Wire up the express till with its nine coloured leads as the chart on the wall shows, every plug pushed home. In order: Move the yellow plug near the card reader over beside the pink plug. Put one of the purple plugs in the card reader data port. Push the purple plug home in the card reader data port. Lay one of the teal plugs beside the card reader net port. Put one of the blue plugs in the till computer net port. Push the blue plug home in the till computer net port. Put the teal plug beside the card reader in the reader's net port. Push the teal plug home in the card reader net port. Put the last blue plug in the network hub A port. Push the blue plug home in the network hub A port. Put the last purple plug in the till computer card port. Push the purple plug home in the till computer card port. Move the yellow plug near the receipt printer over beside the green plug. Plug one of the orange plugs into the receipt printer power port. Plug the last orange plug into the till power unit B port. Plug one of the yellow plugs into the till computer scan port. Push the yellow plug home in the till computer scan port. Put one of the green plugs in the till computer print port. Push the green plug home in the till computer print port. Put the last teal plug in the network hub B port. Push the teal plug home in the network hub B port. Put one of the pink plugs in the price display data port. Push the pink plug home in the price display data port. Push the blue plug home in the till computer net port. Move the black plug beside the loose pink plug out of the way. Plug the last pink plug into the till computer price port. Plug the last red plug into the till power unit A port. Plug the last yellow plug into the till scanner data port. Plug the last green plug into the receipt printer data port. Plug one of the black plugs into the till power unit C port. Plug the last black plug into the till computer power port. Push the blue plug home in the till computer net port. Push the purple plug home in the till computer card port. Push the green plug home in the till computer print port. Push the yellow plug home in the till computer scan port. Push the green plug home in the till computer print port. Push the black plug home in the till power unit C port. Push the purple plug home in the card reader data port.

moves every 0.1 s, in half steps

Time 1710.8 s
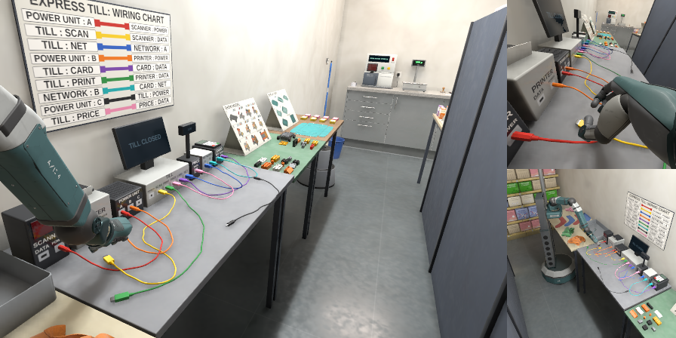C521 R413621422455582534560500580011t517527605i518563606m506543573e422509327

R496510501t500500502i499504502m500500502
R498510500502500501500
R498512500
R499512502500502502500
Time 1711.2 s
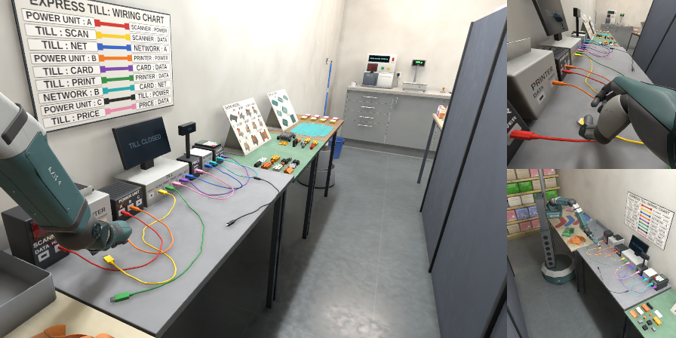C521 R412623422454582535560500580011t517529607i517565608m506543574e422511327

R499510502500502502500t500499500
R498510500
R498512500
hold
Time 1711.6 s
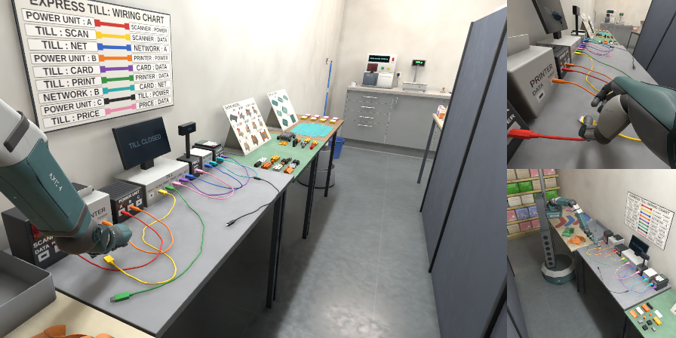C521 R412626422453581536561500579012t517528607i517566608m506543575e422514328

hold
hold
hold
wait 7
R500510500502502501500
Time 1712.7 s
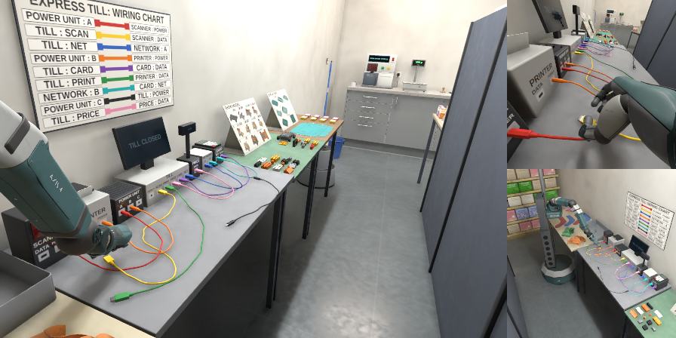C521 R412626423453581536561500579012t517528607i517566608m506543575e422514328

R500520500503502503500
R500524500503502503500
R500524500
R500520500
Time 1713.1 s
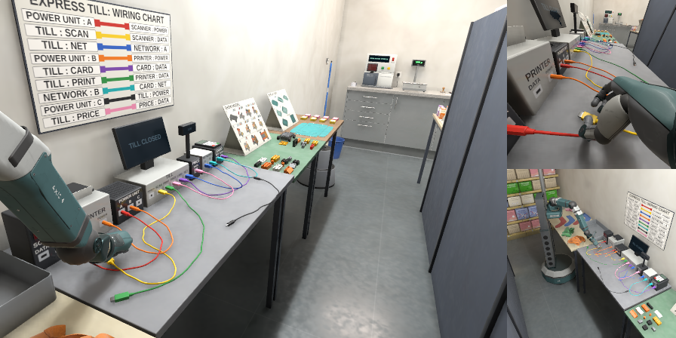C521 R412631423452579538562500579012t517528607i517566608m506543575e422519328

R500518500
R500514500
R500512500
R500510500
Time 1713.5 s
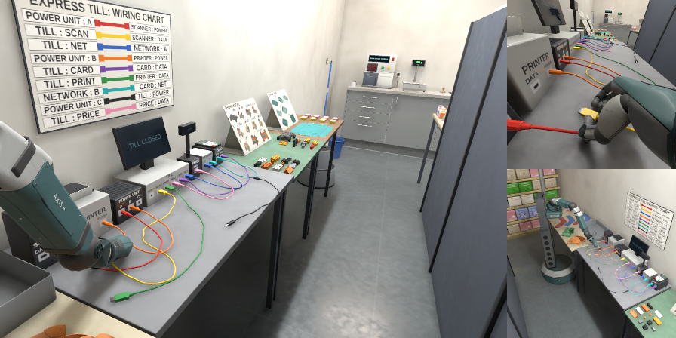C521 R411634423452579538562500579012t517528607i517566608m506543575e421522329

R500508500
R502506500
hold
hold
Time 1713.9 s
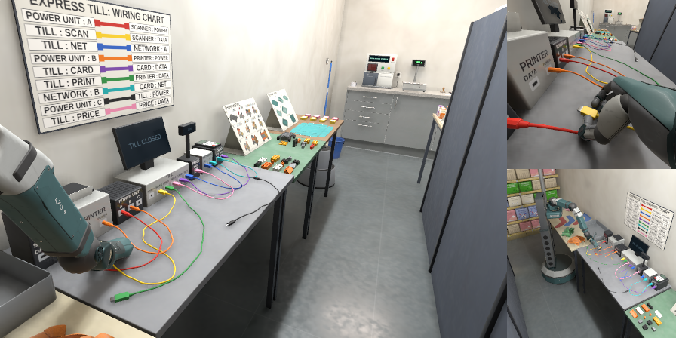C521 R412635423452579538562500578013t518527607i517566608m506543575e422523329

R500500498t499500499
hold
hold
hold
R500502500
hold
R500502500
Rt499500501
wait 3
R500502500
hold
Rt498501500
hold
hold
Rt500505500i501495500
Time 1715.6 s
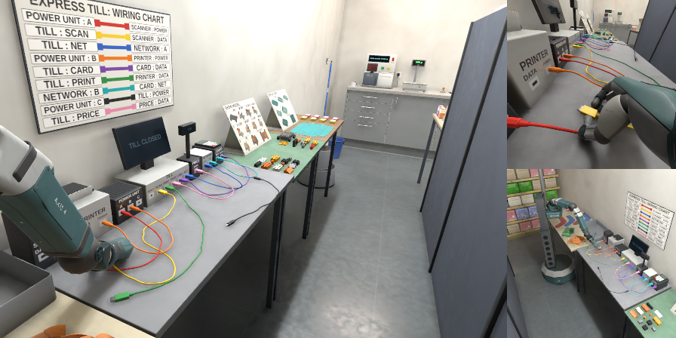C521 R412635423452579538562500578012t518528607i517566608m506543575e422523329

hold
Ri501495500
Ri500495500
Ri500495500
